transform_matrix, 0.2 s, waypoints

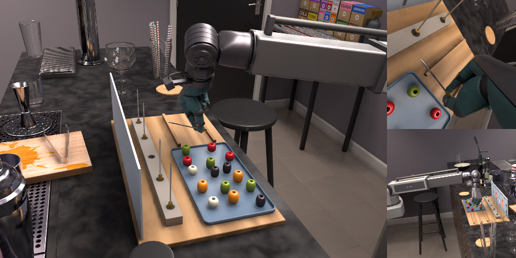R 644 -409 70, -19 27 -94, -14 -96 -25, 0, tips 15 38 121, 17 55 121, 7 32 71, -8 29 65, -17 31 57. Base. Camera 1088 220 471, -50 -73 -47, -84 55 4
matrix: 0.972 -0.144 -0.185 0.644 -0.090 -0.958 0.273 -0.409 -0.217 -0.249 -0.944 0.070; gripper: 0.000; thumb: 0.015 0.038 0.121; index: 0.017 0.055 0.121; middle: 0.007 0.032 0.071; ring: -0.008 0.029 0.065; little: -0.017 0.031 0.057
base: 0.000 0.000 0.000

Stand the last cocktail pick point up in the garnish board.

matrix: 0.996 -0.087 -0.035 0.664 -0.076 -0.965 0.250 -0.407 -0.056 -0.246 -0.968 0.073; thumb: 0.017 0.051 0.116; index: 0.019 0.046 0.118; middle: 0.007 0.032 0.070; ring: -0.008 0.028 0.065; little: -0.016 0.030 0.057
